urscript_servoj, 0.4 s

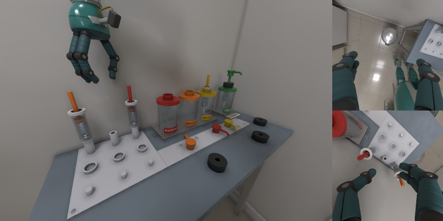R joints 110 56 -90 86 108 -84 -65, 523 -164 258, -1 1 -100, -44 90 1, 51, tips 0 -34 145, 12 34 146, -12 34 146. L joints 117 75 -86 88 -68 98 -51, 489 290 368, 0 0 -100, 0 -100 0, 126, tips 0 75 145, 12 -74 147, -12 -74 147. Torso joints 471. Base. Head -45 24. Camera 173 -65 293, 65 -64 -41, -70 -71 0
servoj([1.9231, 0.9760, -1.5624, 1.4948, 1.8913, -1.4626, -1.1423]) # right
rq_move(152) # right
set_thumb([0.000, -0.034, 0.145]) # right
set_index([0.012, 0.034, 0.146]) # right
set_middle([-0.012, 0.034, 0.146]) # right
servoj([2.0344, 1.3019, -1.4953, 1.5386, -1.1865, 1.7055, -0.8947]) # left
rq_move(0) # left
set_thumb([0.000, 0.075, 0.145]) # left
set_index([0.012, -0.074, 0.147]) # left
set_middle([-0.012, -0.074, 0.147]) # left
set_torso([0.471])
set_base([0.000, 0.000, 0.0000])
set_head([-0.7792, 0.4177])

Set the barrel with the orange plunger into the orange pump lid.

servoj([1.8828, 0.7101, -1.5807, 1.2254, 1.8603, -1.4211, -1.1577]) # right
rq_move(151) # right
set_thumb([0.000, -0.035, 0.145]) # right
servoj([2.0345, 1.3016, -1.4949, 1.5393, -1.1860, 1.7049, -0.8936]) # left
set_head([-0.7772, 0.4186])
